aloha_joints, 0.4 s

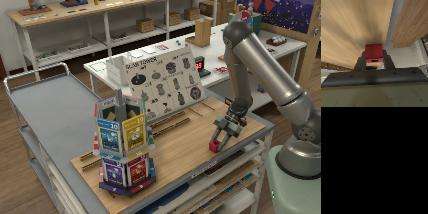R joints 26 44 -33 137 84 65 1, 328 -170 892, 47 48 -74, -71 70 0, 38. Torso joints 587. Base. Camera 389 890 1741, 14 -84 -53, -99 -15 -2
[0.445, 0.769, -0.581, 2.395, 1.459, 1.130, 0.024, 0.35, 0.587, 0.000, 0.000, 0.000]

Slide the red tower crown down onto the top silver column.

[0.423, 0.746, -0.608, 2.403, 1.442, 1.139, 0.045, 0.26, 0.588, 0.000, 0.000, 0.000]
